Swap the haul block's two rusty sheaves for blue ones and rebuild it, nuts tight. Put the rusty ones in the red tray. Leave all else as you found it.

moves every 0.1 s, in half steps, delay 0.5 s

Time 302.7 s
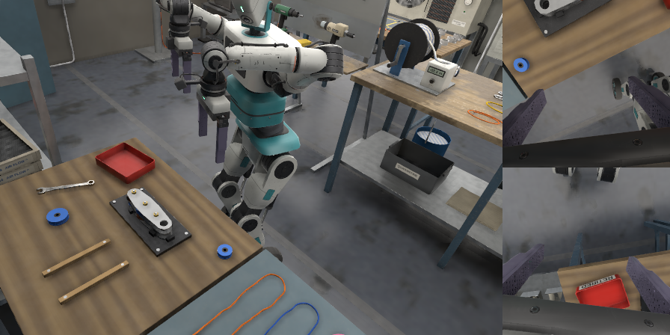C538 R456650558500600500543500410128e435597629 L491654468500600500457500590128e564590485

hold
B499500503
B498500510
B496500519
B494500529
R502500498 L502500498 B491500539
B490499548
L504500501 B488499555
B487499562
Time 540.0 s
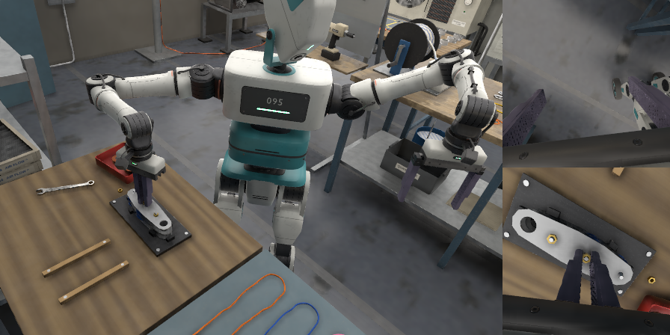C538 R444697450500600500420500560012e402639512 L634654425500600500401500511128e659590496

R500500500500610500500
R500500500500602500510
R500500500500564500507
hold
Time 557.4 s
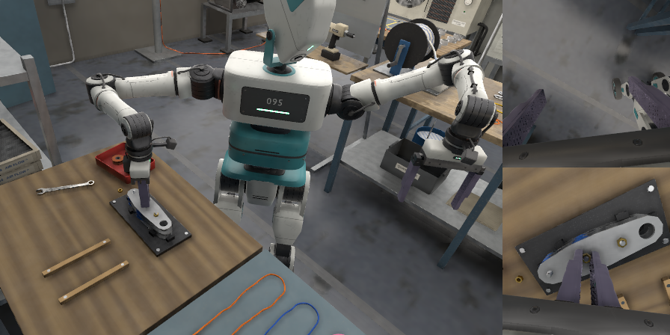C538 R445697450500600500490500401012e402639512 L634654425500600500401500511128e658590496

R500500500500610498500
R500500500500610498500
R500500500500610500500
R500500500500610500500
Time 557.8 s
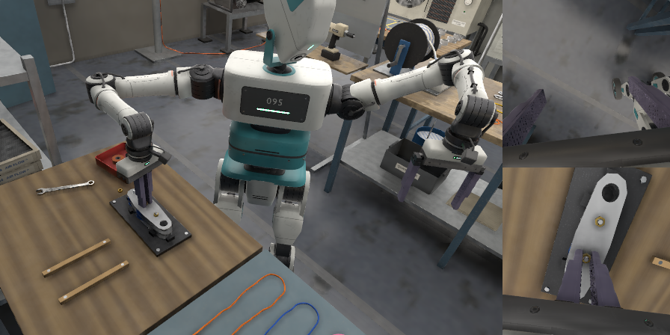C538 R444697450500600500420500441012e402638512 L634654425500600500401500511128e659590496

R500500500500610500500
R500500500500610500500
R500500500500610500500e497494503
R500500500500610500500
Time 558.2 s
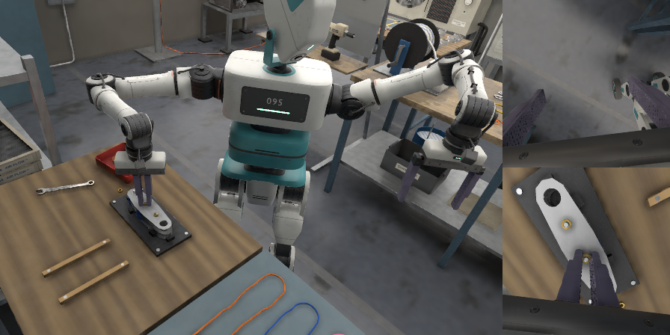C538 R444697450500600500400500509012e402639512 L634654425500600500401500511128e659590496

R500500500500602500511
R500500500500564500500
hold
hold
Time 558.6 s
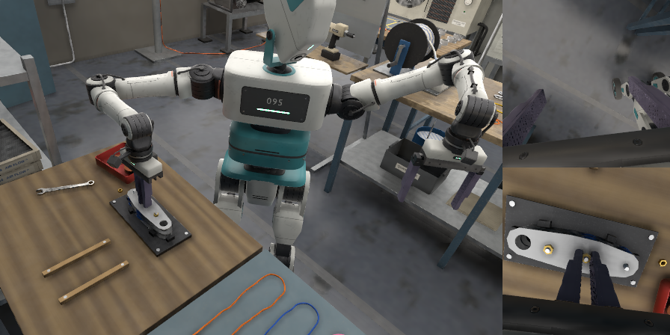C538 R444697450500600500440500580012e402639512 L634654425500600500401500511128e659590496

hold
hold
R500482500
R500466500500494500500
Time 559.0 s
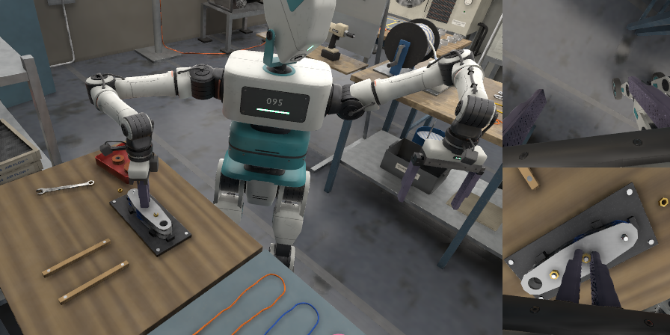C538 R444697450500600500495500600023e402639512 L634654425500600500401500511128e658590496

R500474500500454500500
R500492500500412500500
R500500500500394500500
R500502500500390500500
R500502500500390500500
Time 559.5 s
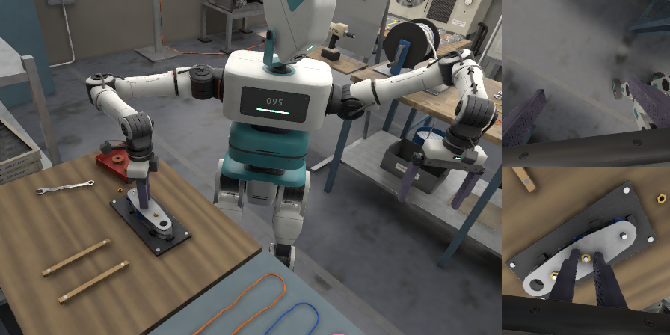C538 R444695450500600500494500600023e402638511 L634654425500600500401500511128e658590496

R500500500500390500500e500494500
R500500500500390500500
R500500500500390500500
R500500500500390500500
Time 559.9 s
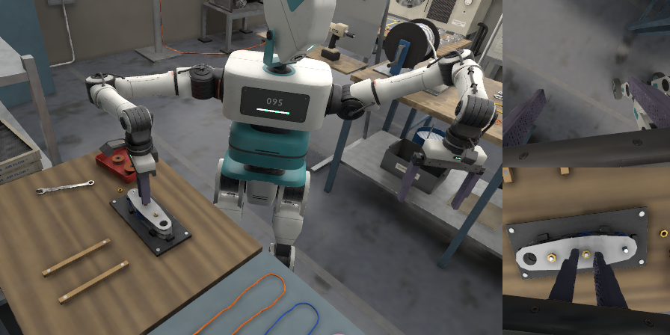C538 R444693450500600500428500569023e402638511 L634654425500600500401500511128e658590496

R500500500500390500500
R500500500500390500500
R500500500500390500500
R500500500500390500500
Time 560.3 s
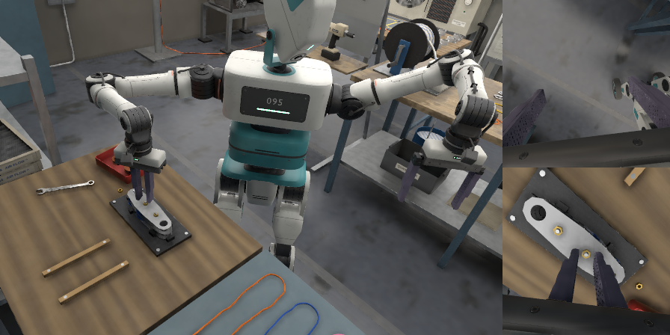C538 R444693450500600500400500493023e402638511 L634654425500600500401500511128e659590496

R500500500500390500500
R500500500500390500500e500492498
R500500500500392500500
R500498500500392500500
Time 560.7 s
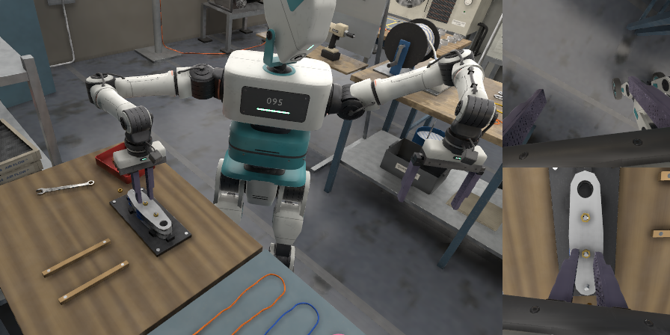C538 R444693450500600500438500421023e402638511 L634654425500600500401500511128e659590496

R500500500500390500500
R500502500500390500500
R497500503500396500500
R482492519500424502500
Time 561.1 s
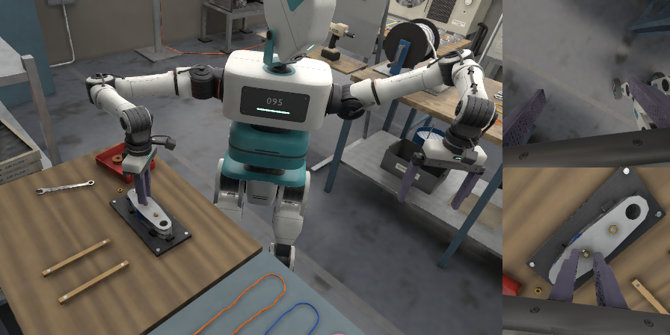C538 R444693450500600500506500400023e402638511 L634654425500600500401500511128e658590496

R462488537500456502500
R443496555500472500500
R431504567500474498500
R427506572500474500500
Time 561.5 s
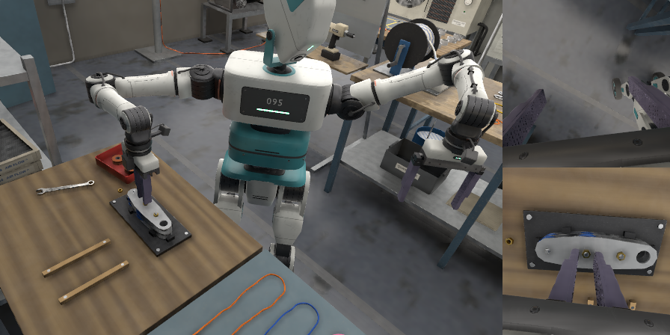C538 R444693450500600500578500437023e402638512 L634654425500600500401500511128e658590496

R430510571500474500500
R433530564502472500500
R441550555502472502500
R464556533500474502500
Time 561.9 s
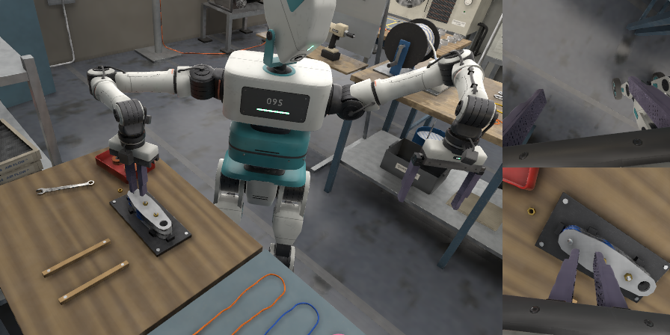C538 R433692462500600500595500469023e400634529 L634654425500600500401500511128e658590496

R487550514500476500500
R497530503502484500500
hold
hold
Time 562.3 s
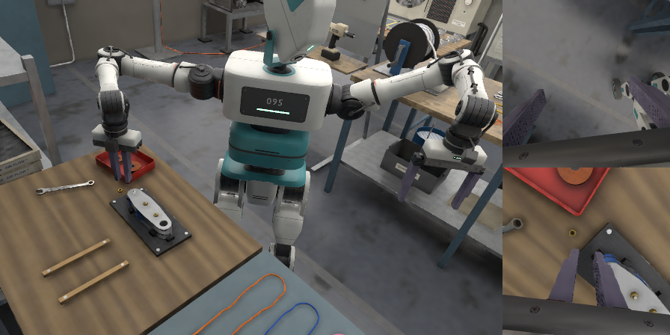C538 R420697474501600500599499487023e403627549 L634654425500600500401500511128e659590496

hold
R500516498
R500530498
R500530500
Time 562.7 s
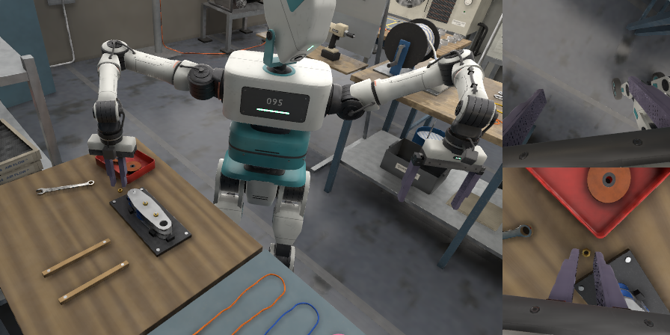C538 R417705478500600500600500502023e403627551 L634654425500600500401500511128e658590496

R500522500498500500477
R500514500
hold
hold
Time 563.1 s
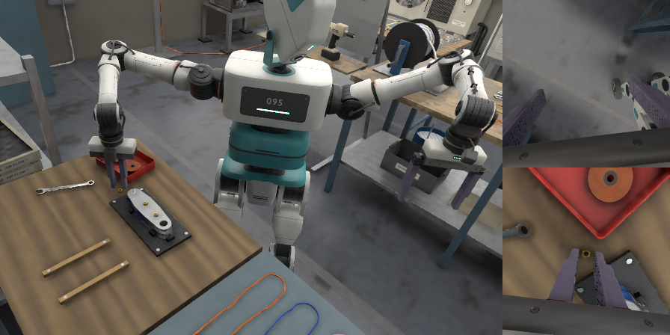C538 R417708478500600501600500501023e403627550 L634654425500600500401500511128e658590496

hold
R500500500
hold
hold
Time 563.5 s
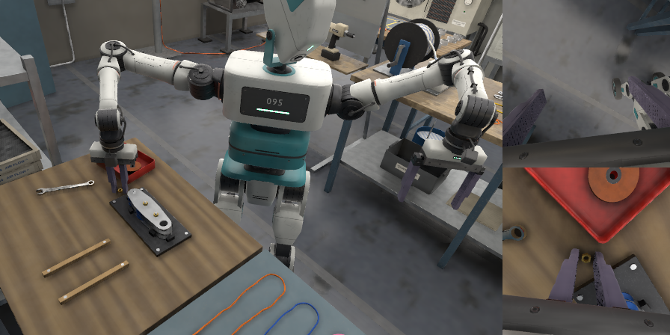C538 R417712478500600500600500501023e403627549 L634654425500600500401500511128e658590496

hold
R500492500
R502480498e500510500
R510460490500492500500
R519442479500484500500
R529430469502480500500
R542426458502480500500
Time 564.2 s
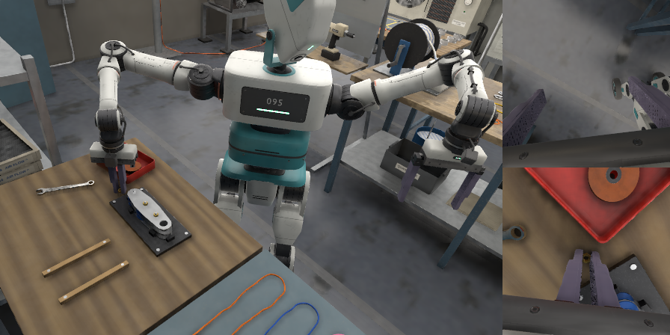C538 R417712478500600500600500501012e403627550 L634654425500600500401500511128e658590496

R555446442500480500500
R561470433500480500500
R550496445500480500500
R534510464500482500500
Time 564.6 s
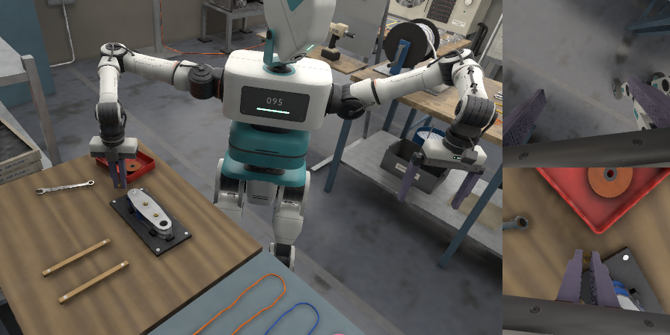C538 R420701474500600500600500509012e402629546 L634654425500600500401500511128e659590496

R516512483
R505506495498496500500
hold
hold
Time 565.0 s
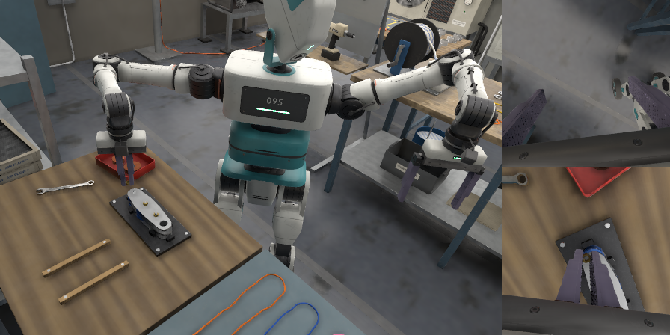C538 R431691462500600500597500525012e400634528 L634654425500600500401500511128e659590496

R495502513
R493508523
R496512518
R499512506
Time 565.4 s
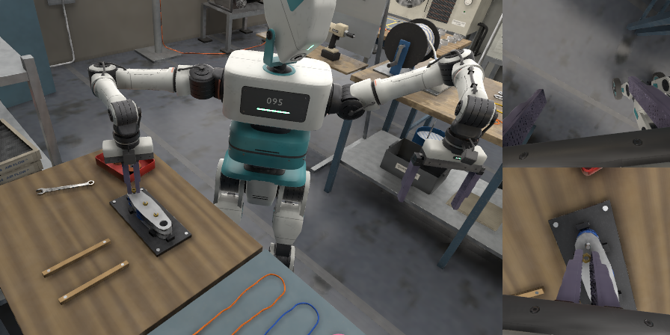C538 R434693459500600500595500531012e400635525 L634654425500600500401500511128e659590496

R500512500
R500512500
hold
hold
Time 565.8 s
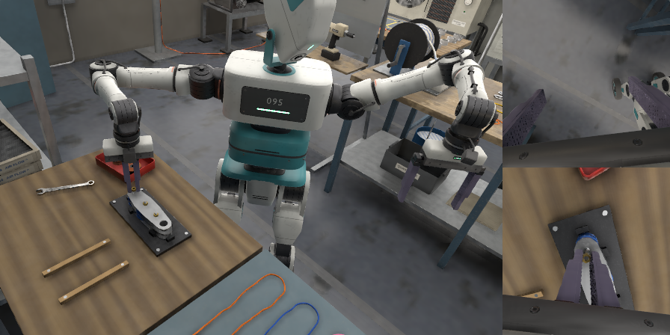C538 R434695462500600500595500531012e400634529 L634654425500600500401500511128e659590496

hold
R500504500500504498500
R500504500500516498500
R500504500500554500500
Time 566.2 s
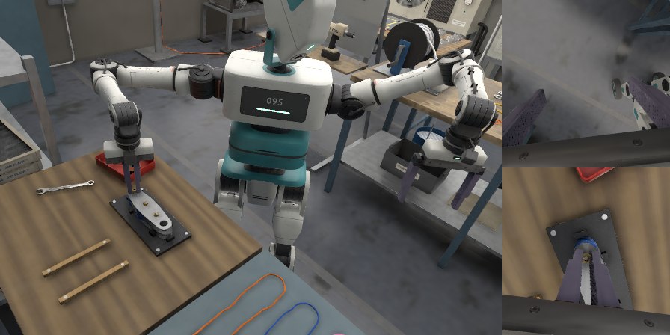C538 R433696462500600500595500531012e400634529 L634654425500600500401500511128e659590496

R500504500502590500500
R502504500502606498500
R502504500500610498500
R502504500500612498500
R502504500500612498500
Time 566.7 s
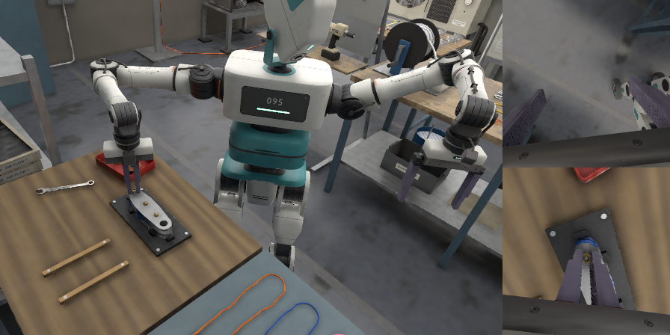C538 R433696462500600500598500521012e400634529 L634654425500600500401500511128e659590496

R502504500500610498500
R502504500500610498500
R502504500500612498500
R502504500500612500500
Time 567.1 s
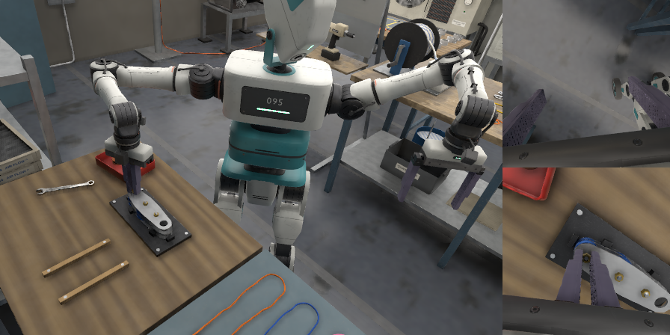C538 R433696462500600500584500445012e400634529 L634654425500600500401500511128e659590496

R502504500500612500500
R502504500500610498500
R502504500500610498500
R502504500500612500500
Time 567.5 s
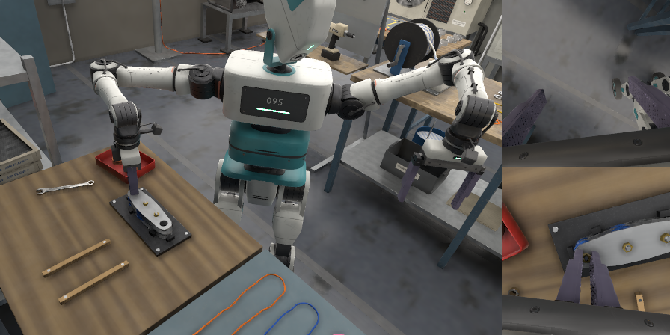C538 R433696462500600500515500401012e400635529 L634654425500600500401500511128e659590496

R502504500500612500500
R502504500500610498500
R500504500500610498500
R500504500500612500500
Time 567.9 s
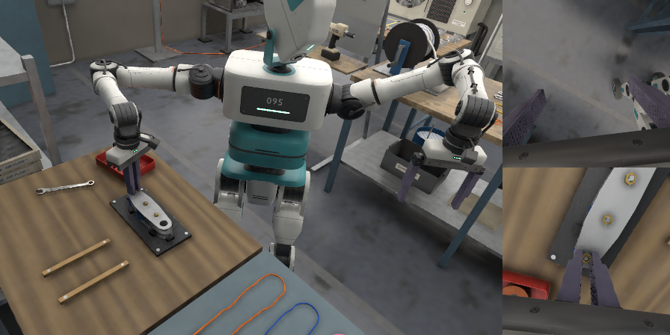C538 R433697462500600500437500422012e400635529 L634654425500600500401500511128e659590496

R500504500500612500500
R500504500500610500500
R500504500500610500500
R500504500500612500500
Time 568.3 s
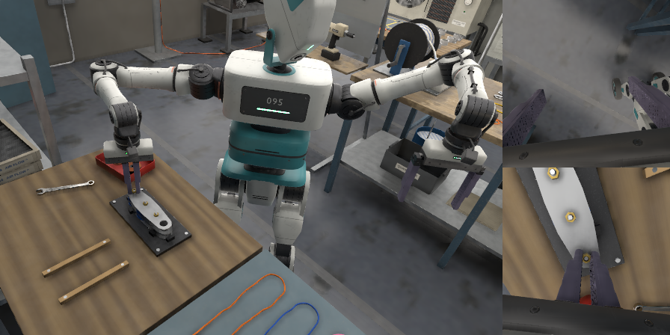C538 R433697462500600500400500504012e400635529 L634654425500600500401500511128e659590496

R500504500500612500500
R500504500500612500500
R500504500500612500500
R500504500500610500500
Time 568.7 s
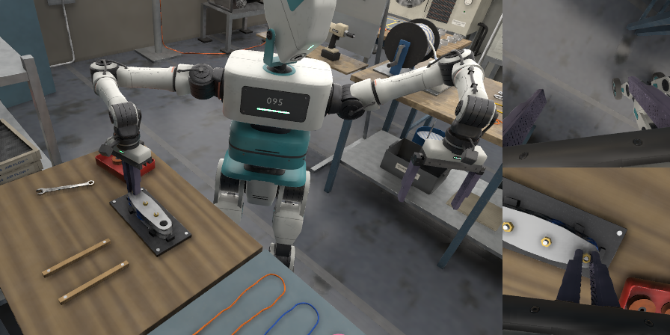C538 R433697462500600500436500577012e400635529 L634654425500600500401500511128e659590496

R500504500500610500500
R500504500500604500510
R500504500500566500507
hold
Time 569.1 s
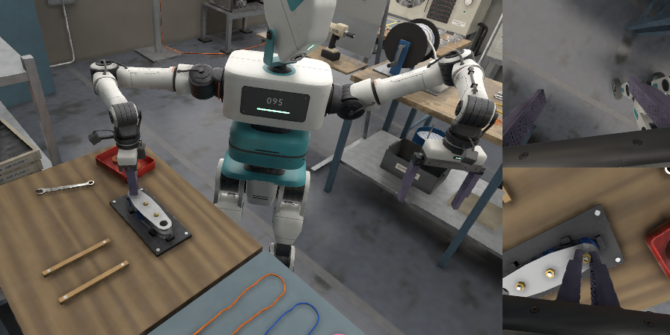C538 R433697462500600500504500600012e400635529 L634654425500600500401500511128e659590496

R500504500500504500500
R500500500
hold
hold
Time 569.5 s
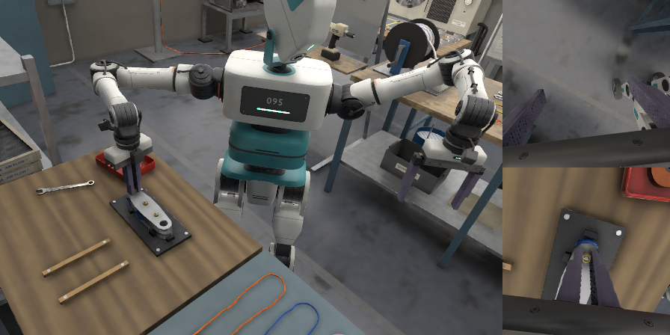C538 R433697462500600500574500567013e400635529 L634654425500600500401500511128e659590496

hold
hold
R500500500500474500500
R500500500500446500500
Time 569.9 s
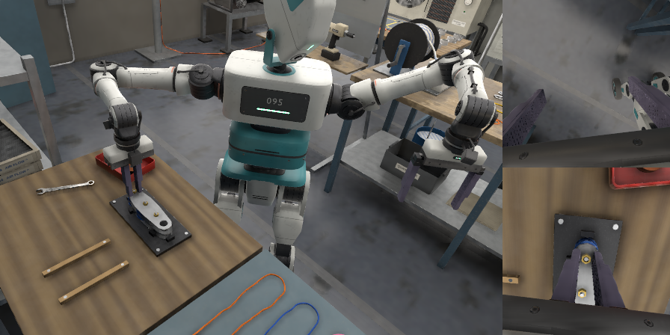C538 R433697462500600500575500566019e400635529 L634654425500600500401500511128e659590496

R500500500500420500500
R500500500500400500500
R500500500500392500500
R500500500500390500500
R500500500500390500500
R500498500500390500500
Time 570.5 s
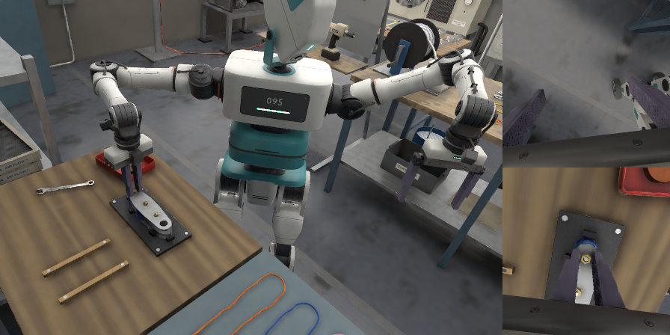C538 R433697462500600500554500584019e400635529 L634654425500600500401500511128e659590496

R500498500500390500500
R500500500500390500500
R500500500500390500500
R500500500498390500500
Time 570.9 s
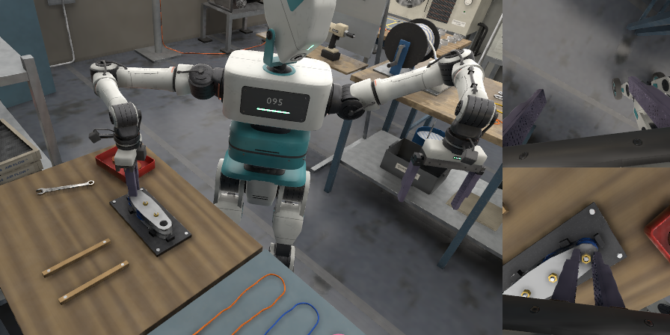C538 R433697462500600500476500597019e400635529 L634654425500600500401500511128e659590496

R500500500498390500500
R500500500500390500500
R500500500500390500500
R500500500500390500500
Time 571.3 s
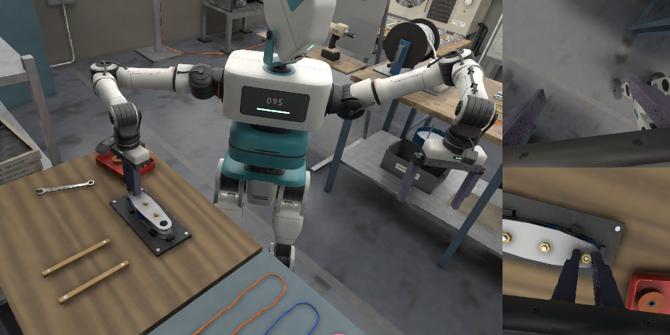C538 R434697462500600500412500548019e400636528 L634654425500600500401500511128e659590496

R500498500500390502500
R500500500500390502500
R500500500500390500500
R500500500500390500500
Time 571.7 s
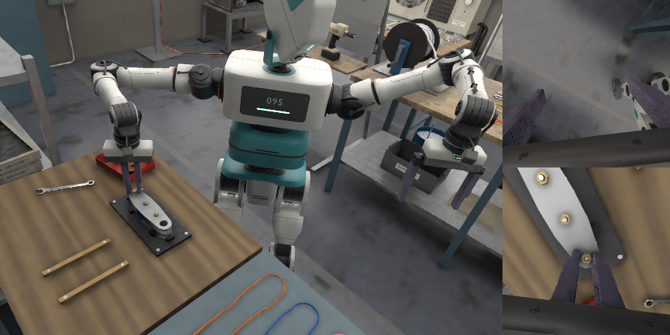C538 R434697462500600500410500457019e400636529 L634654425500600500401500511128e659590496

R500500500500390500500
R500500500500390500500
R500498500500390500500
R500498500500390500500
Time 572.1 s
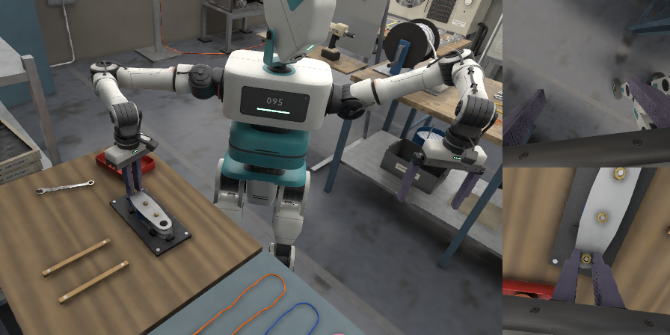C538 R434697462500600500471500404019e400636529 L634654425500600500401500511128e659590496

R500500500500392502500
R500500500500400502481
R500500500502440500500
R500500500502486500500
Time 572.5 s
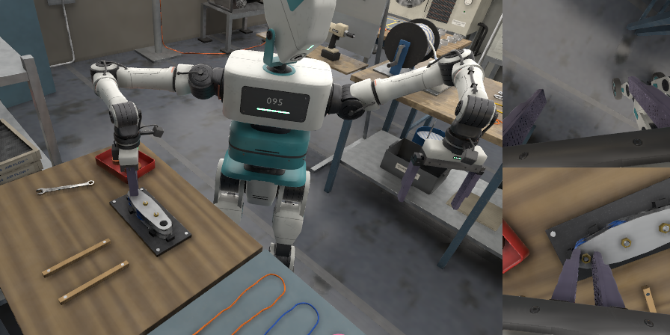C538 R434696462500600500552499414019e400636529 L634654425500600500401500511128e659590496

R500500500500522500500
R500500500498548500500
R500500500500576500500
R500500500500598500500
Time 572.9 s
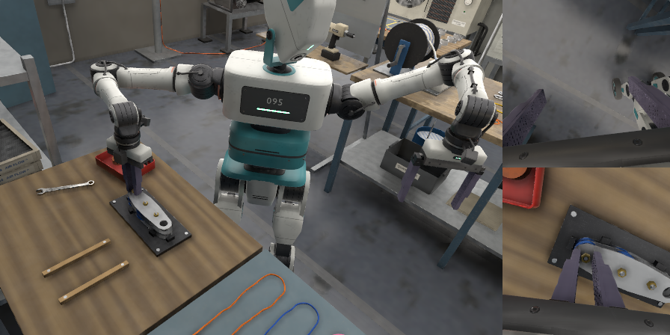C538 R434696462500600500593500463019e400636529 L634654425500600500401500511128e659590496

R500500500500608500500e498494502
R500500500500610500500
R500500500500610500500
R500500500500610500500
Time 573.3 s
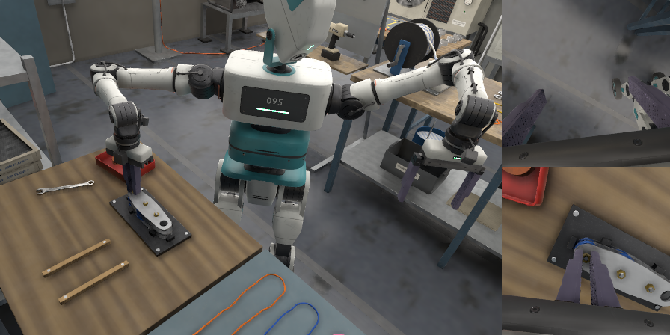C538 R433696462500600500577500436012e400636529 L634654425500600500401500511128e659590496

R500500500500610500500
R500500500500610500500
R500500500498610500500
R500500500498610500500
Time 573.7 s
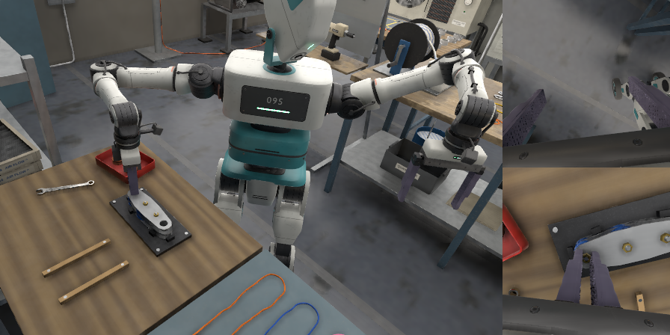C538 R434696462500600500505500400012e400636529 L634654425500600500401500511128e659589496

R500500500500610500500
R500500502500610498500
R500500502500610498500
R502500502500610500500
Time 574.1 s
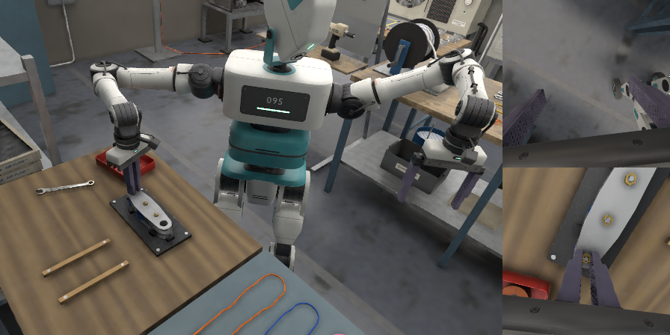C538 R434697462500600500437500422012e400636529 L634654425500600500401500511128e659589496

R502500500500610500500
R502500500500610500500
R502500500500610498500
R502500500500610498500
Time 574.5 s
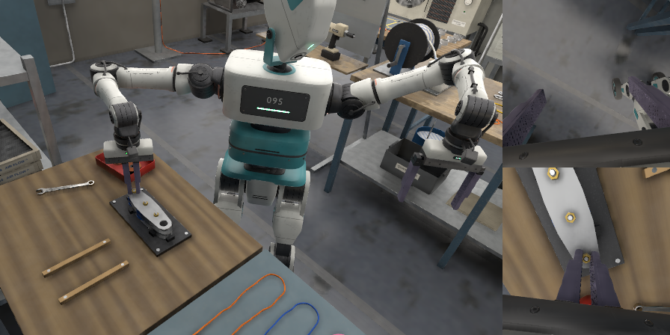C538 R433697462500600500400500495012e400635529 L634654425500600500401500511128e659589496

R502500500500610498500
R502500500500610500500
R502500500500610500500
R502500500500610498500
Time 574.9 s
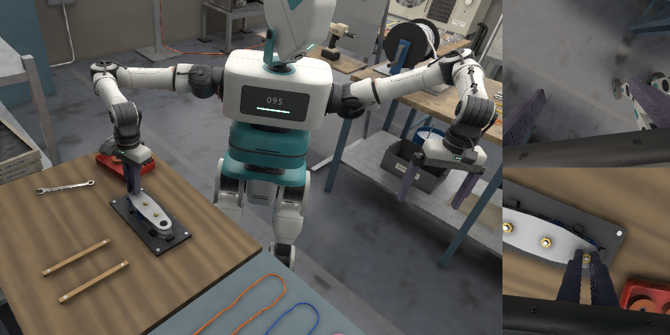C538 R433697462500600500429500571012e400636529 L634654425500600500401500511128e659589496

R502500500500610498500
R502500500500602498510
R502500500500564498507
hold
